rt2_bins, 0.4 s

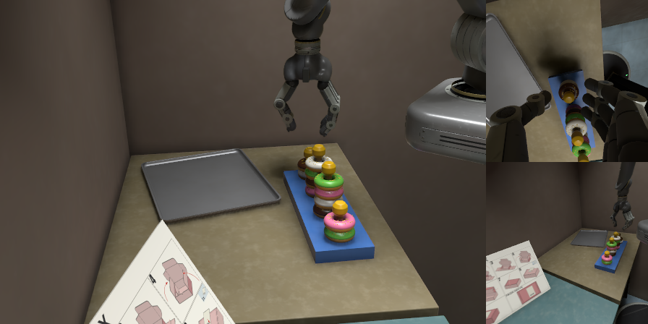R 449 31 160, -2 -1 -100, -89 -45 2, 58, tips 0 -41 176, 30 40 178, 0 40 178, -30 40 178. Camera -207 1144 629, 56 -72 -40, -80 -60 -3

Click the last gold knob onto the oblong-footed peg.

0 162 90 168 130 125 128 155 128 128 128 128 128 128 128 128 128 128 128 128
